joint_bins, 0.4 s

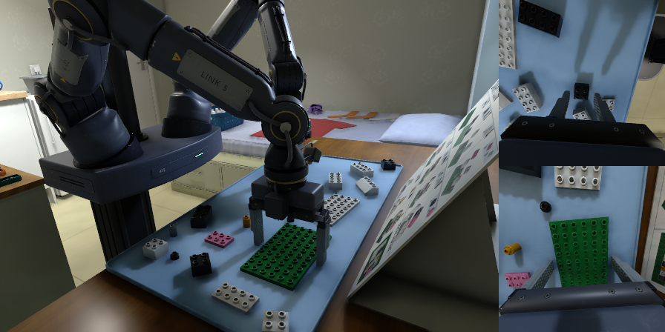R joints 6 60 15 74 -42 55 -61, 578 -165 18, 0 0 -100, 100 -1 0, 110. L joints -2 43 11 109 -44 41 -45, 432 127 51, 0 0 -100, -100 4 0, 45. Torso joints 473. Base. Camera 801 -587 346, -53 77 -34, 83 55 -7

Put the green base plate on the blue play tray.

128 128 128 128 128 128 128 154 128 128 128 128 128 128 128 105 128 128 128 128
